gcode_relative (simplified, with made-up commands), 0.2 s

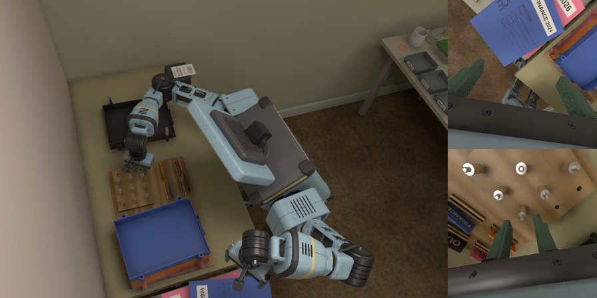R 494 -260 104, 0 0 -100, 77 -64 0, 32. L 357 371 431, 0 0 -100, 45 -89 1, 110. Base. Camera 649 627 1611, -29 -47 -83, -91 42 8

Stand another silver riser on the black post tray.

T1 G91 G1 X0.8 Y1.0 Z-14.8
